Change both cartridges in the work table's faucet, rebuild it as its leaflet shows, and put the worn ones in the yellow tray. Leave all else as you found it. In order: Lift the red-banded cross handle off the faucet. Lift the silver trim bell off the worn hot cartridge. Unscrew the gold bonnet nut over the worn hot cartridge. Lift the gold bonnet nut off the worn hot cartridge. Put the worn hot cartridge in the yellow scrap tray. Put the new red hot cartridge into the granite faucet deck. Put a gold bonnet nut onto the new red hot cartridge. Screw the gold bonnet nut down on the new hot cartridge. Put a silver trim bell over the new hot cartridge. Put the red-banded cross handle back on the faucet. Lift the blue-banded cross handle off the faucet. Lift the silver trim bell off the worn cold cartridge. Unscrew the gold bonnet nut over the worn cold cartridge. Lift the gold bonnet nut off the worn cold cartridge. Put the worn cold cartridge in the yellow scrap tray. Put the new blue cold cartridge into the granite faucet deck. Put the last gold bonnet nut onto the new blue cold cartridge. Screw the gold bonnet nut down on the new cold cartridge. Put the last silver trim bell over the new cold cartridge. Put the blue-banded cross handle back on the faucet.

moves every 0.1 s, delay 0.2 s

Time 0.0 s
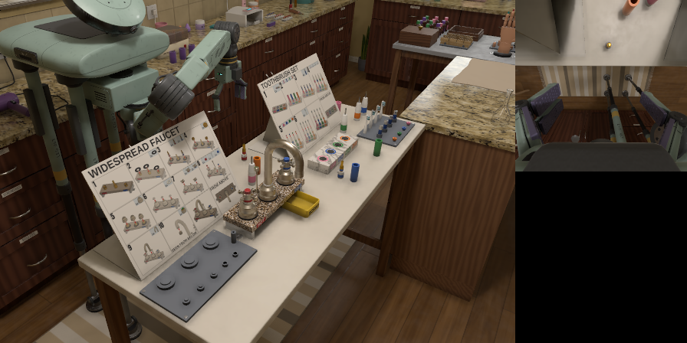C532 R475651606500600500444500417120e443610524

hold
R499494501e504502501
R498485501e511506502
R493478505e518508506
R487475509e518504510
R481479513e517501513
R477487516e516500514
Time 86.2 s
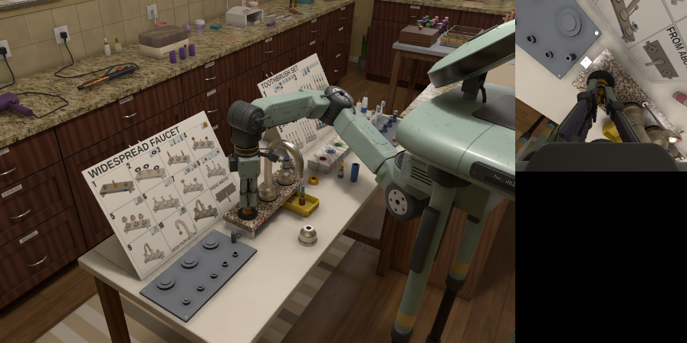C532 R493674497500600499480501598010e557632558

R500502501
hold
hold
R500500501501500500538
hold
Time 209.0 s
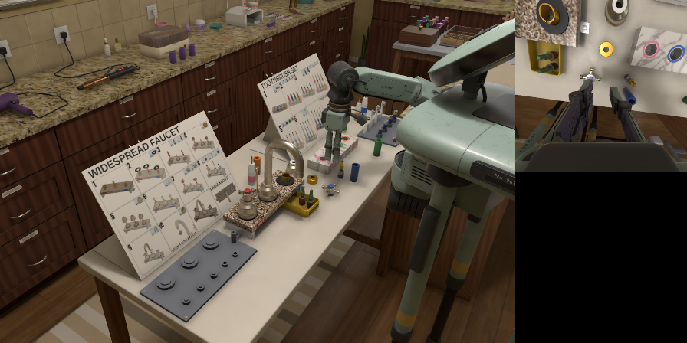C532 R562666551500600499545501589028e648634559

R514520521e515513494
R507517510501501499500e509503494
R502511503e505497495
hold
hold
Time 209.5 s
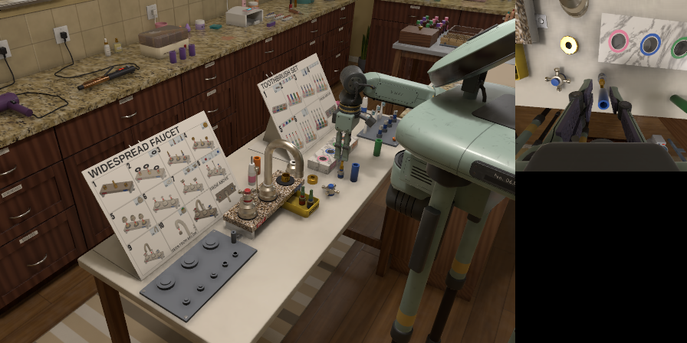C532 R570674561500600500549500587028e657638554

hold
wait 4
R500509501
R499518501
R499523500
R500523500
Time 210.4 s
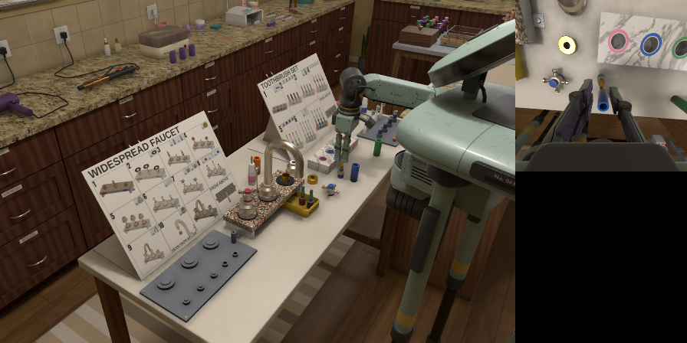C532 R570677562500600500549500587028e657640555

R500519500
R500513500
R500505500
hold
R500500500
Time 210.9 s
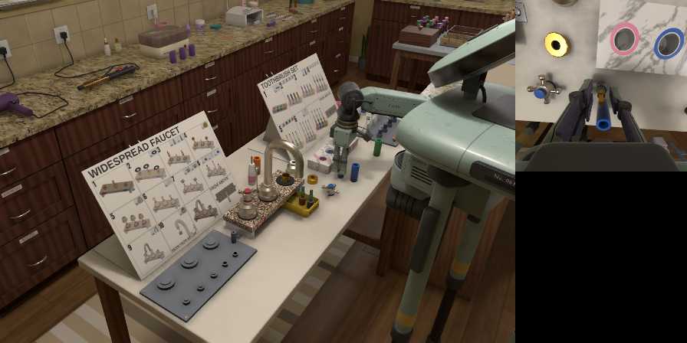C532 R569687562500600500549500587028e658644555

hold
R500500500500500500472
hold
hold
hold
hold
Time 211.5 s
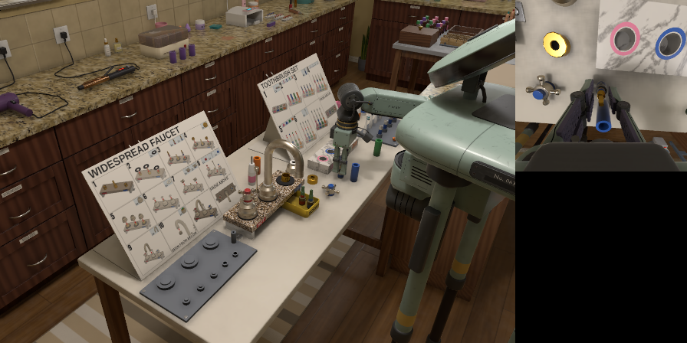C532 R569687562500600500549500587018e658644555

hold
hold
hold
R500499500
R500490500500501500500
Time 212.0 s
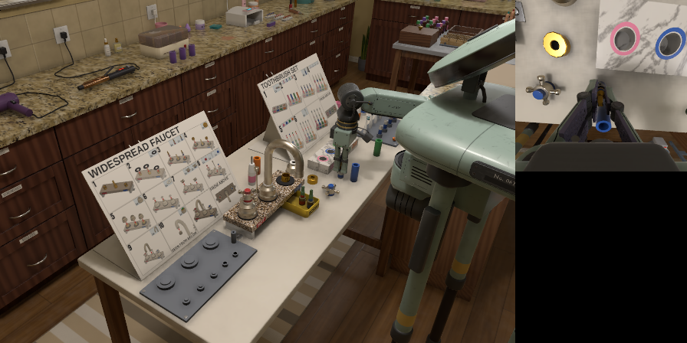C532 R569687562500600500549500587010e658644555

R500480500500504500500
R498471499500516500500e497474494
R495466498500530500500e495463490
R491466495500539500500e491459488
R486469493499542500500e486471496
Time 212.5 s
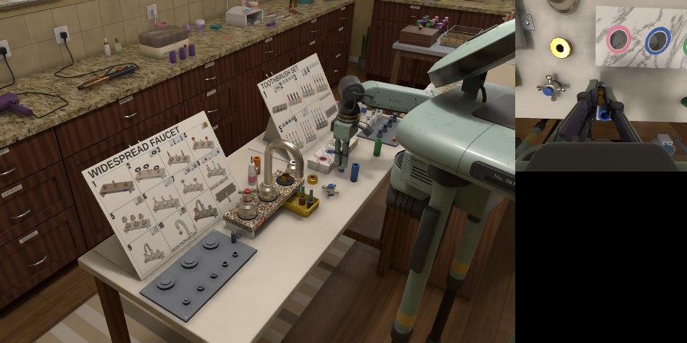C532 R569679562500600500558500581010e657639554

R482473491499544500500e481484506
R479479490500545500500e478491511
R478485489500544500500e477491510
R477488488500544500500e477491509
R476490488500545500500e476492509
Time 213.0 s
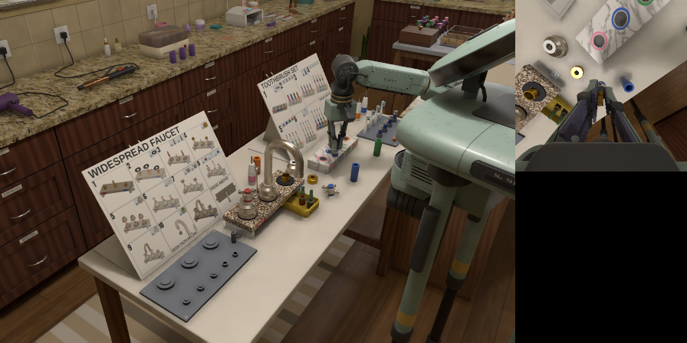C532 R561663558500600500599500515010e648624554

R475492488500545500500e475493509
R475495488500545501500e474496510
R475497488500545501500e474501512
R475498487500545501500e472501511
R474499487500545500500e471498509
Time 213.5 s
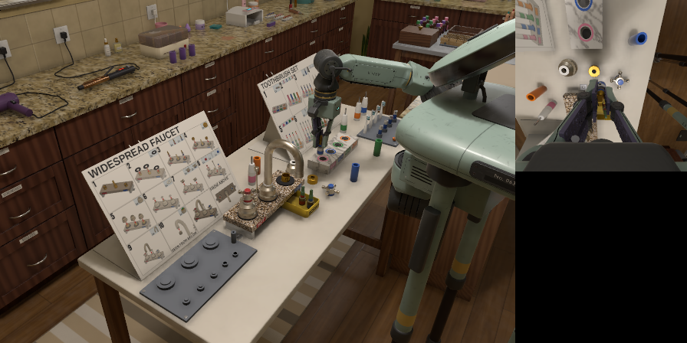C532 R546658550500600500571500430010e632620560

R474500487500544500500e469501510
R473502486500544500500e469504510
R472506486500545501500e469503507
R471509486500545501500e469502505
R476515487500540500500e473508507
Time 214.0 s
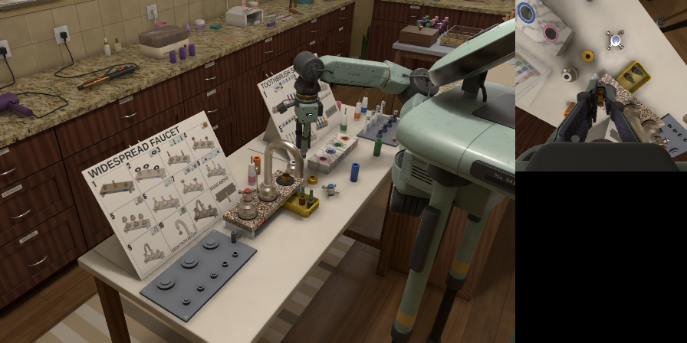C532 R533658544500600500503500400010e618620565

R482520491500533500500e481507505
R490518495500522501500e490509505
R496513498500514501500e494513507
R499507500500507500500e497510505
R500502500500502500500
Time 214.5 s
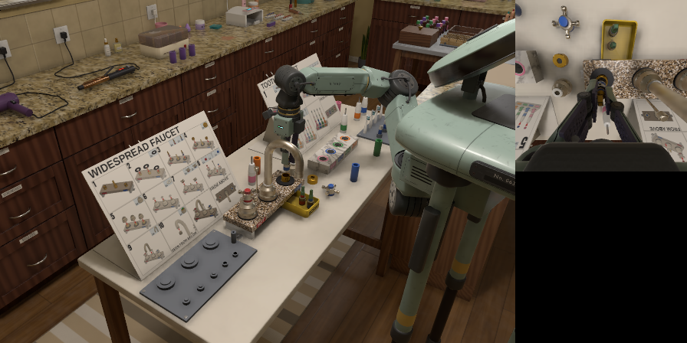C532 R522667538500600500439500421010e605625569

hold
hold
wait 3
R500501500
R500503501
R500505501
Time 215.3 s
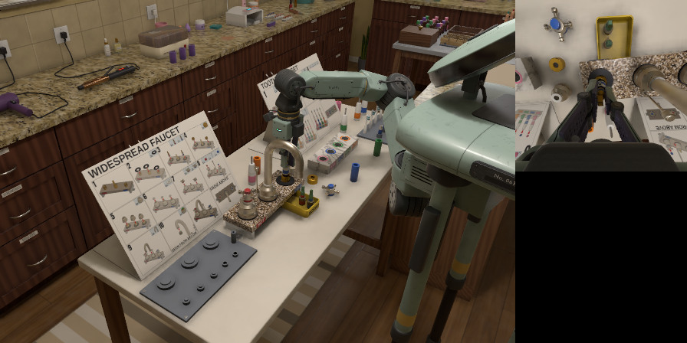C532 R522668538500600500436500423010e605626569

R500506500
R500506500
R500505500
R500505500
R500505500
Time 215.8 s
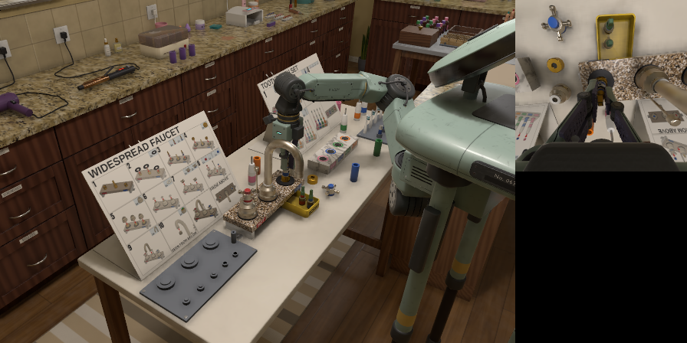C532 R522671538500600500436500423010e605627569

R500505500
R500505500
R500506500
R500506500
R500504500
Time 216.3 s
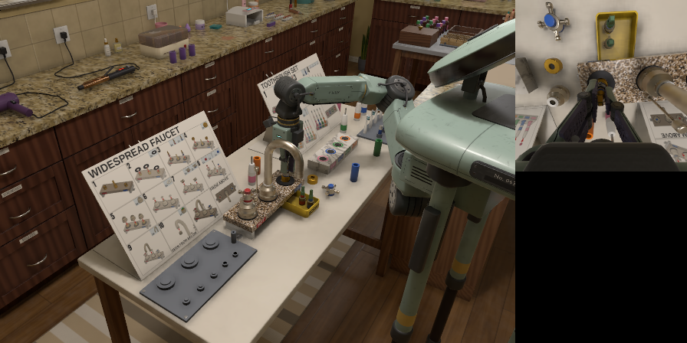C532 R522673538500600500436500423010e605628570

hold
hold
R500501500500500500538
hold
hold
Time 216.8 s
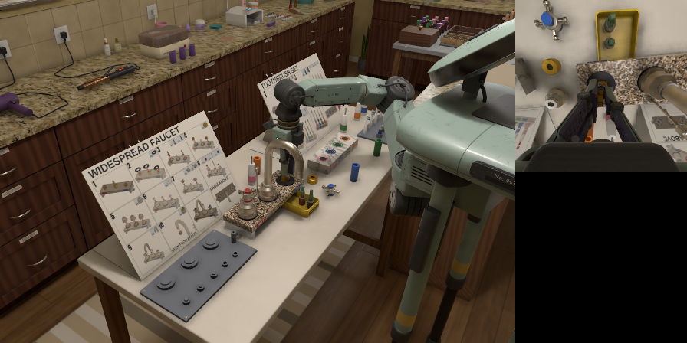C532 R522675538500600500436500423010e605629570

hold
hold
hold
hold
hold
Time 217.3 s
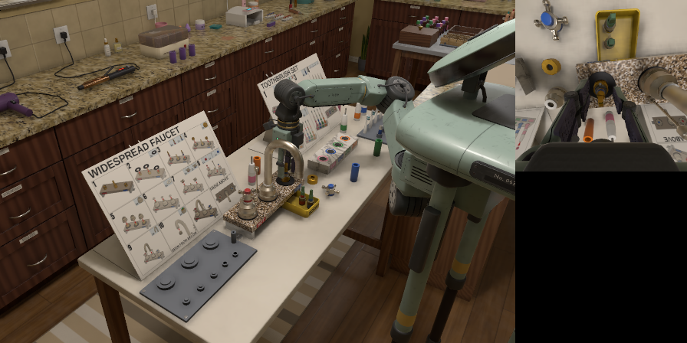C532 R522675538500600500436500423047e605629570

R500494500
R500486500
R500477500
R500471500
R503471502500498500500
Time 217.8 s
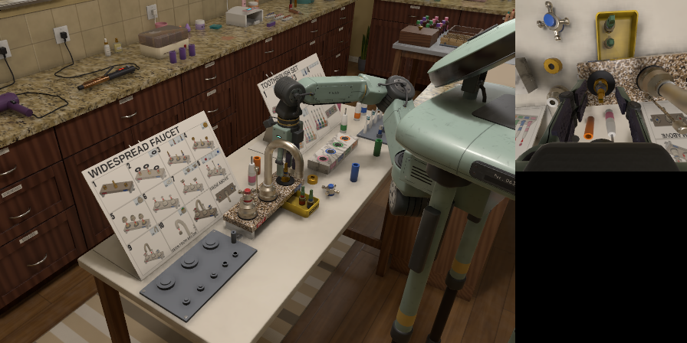C532 R522672538500600500436500423048e605628570

R509477506500496500500
R518484514500494500500
R528492521500492500500
R534502525500490499500
R534513526500489499500e537518502
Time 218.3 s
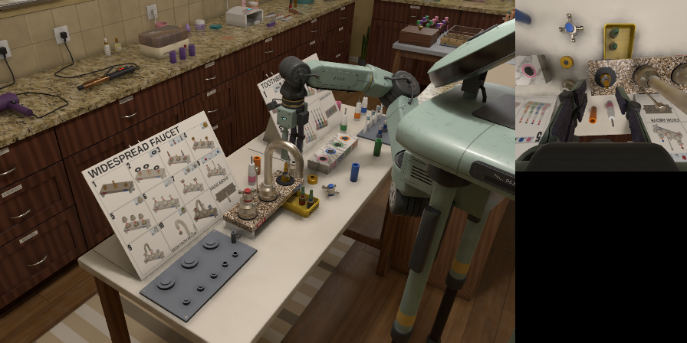C532 R526659541499600500440500420048e609624568

R531524523500488499500e538517499
R524532517500489500500e534511495
R516536511500490500500e527507494
R509535506500492500500
R504527503501495500500
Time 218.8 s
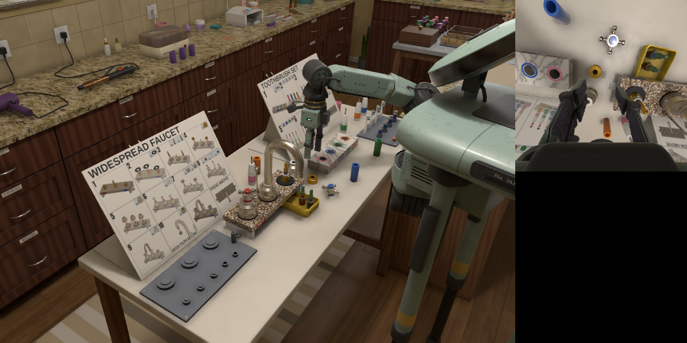C532 R542668554499600500458499409048e628633568

R501518501501497500500
R500510500
hold
hold
hold
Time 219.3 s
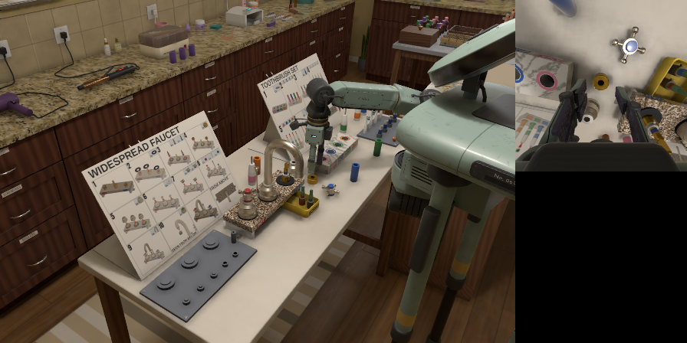C532 R545681555499600500467500406048e633638568

hold
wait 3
R500508500500499499500
R501517501
R501523501500499500500
R501524500
